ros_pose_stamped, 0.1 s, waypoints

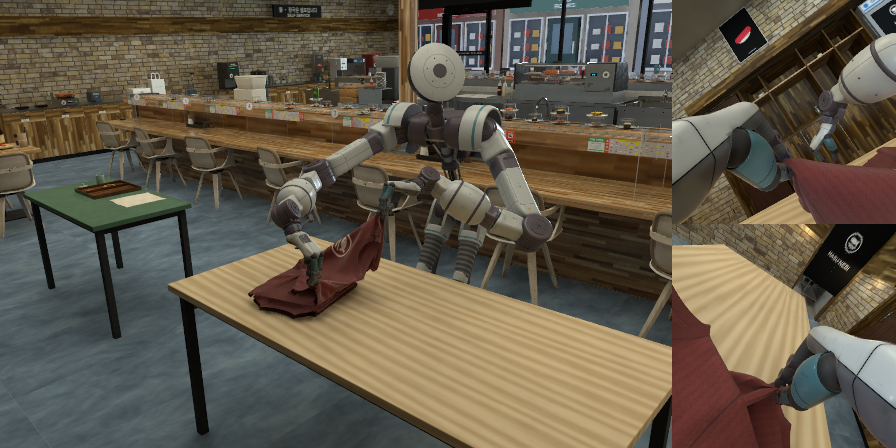R 934 -32 133, 3 8 -100, 31 95 8, 0, tips 21 45 155, 30 65 156, 6 65 155. L 646 69 318, 69 -10 -71, -71 10 -70, 0, tips 20 -46 153, 30 -64 155, 8 -55 151. Base. Camera 2315 1165 909, -75 -59 -30, -61 79 -4
right_pose: {position: {x: 0.9339, y: -0.0317, z: 0.1334}, orientation: {x: 0.156, y: 0.987, z: 0.041, w: 0.008}}
right_gripper: {position: 0.0000}
right_thumb: {thumb_x: 0.0207, thumb_y: 0.0451, thumb_z: 0.1549}
right_index: {index_x: 0.0299, index_y: 0.0650, index_z: 0.1556}
right_middle: {middle_x: 0.0060, middle_y: 0.0650, middle_z: 0.1554}
left_pose: {position: {x: 0.6457, y: 0.0695, z: 0.3180}, orientation: {x: -0.606, y: 0.700, z: -0.286, w: 0.247}}
left_gripper: {position: 0.0000}
left_thumb: {thumb_x: 0.0198, thumb_y: -0.0463, thumb_z: 0.1530}
left_index: {index_x: 0.0304, index_y: -0.0637, index_z: 0.1553}
left_middle: {middle_x: 0.0078, middle_y: -0.0546, middle_z: 0.1505}
base: {forward: 0.0000, left: 0.0000, turn_left: 0.000}

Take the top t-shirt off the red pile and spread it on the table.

right_pose: {position: {x: 0.9257, y: -0.0371, z: 0.1552}, orientation: {x: 0.184, y: 0.981, z: 0.060, w: 0.008}}
right_thumb: {thumb_x: 0.0257, thumb_y: 0.0861, thumb_z: 0.1374}
right_index: {index_x: 0.0279, index_y: 0.0386, index_z: 0.1437}
right_middle: {middle_x: 0.0070, middle_y: 0.0537, middle_z: 0.1487}
left_pose: {position: {x: 0.6453, y: 0.0695, z: 0.3183}, orientation: {x: -0.601, y: 0.703, z: -0.290, w: 0.247}}
left_gripper: {position: 0.0005}
left_thumb: {thumb_x: 0.0258, thumb_y: -0.0828, thumb_z: 0.1368}
left_index: {index_x: 0.0280, index_y: -0.0360, index_z: 0.1423}
left_middle: {middle_x: 0.0068, middle_y: -0.0510, middle_z: 0.1478}
base: {forward: 0.0001, left: -0.0001, turn_left: 0.000}
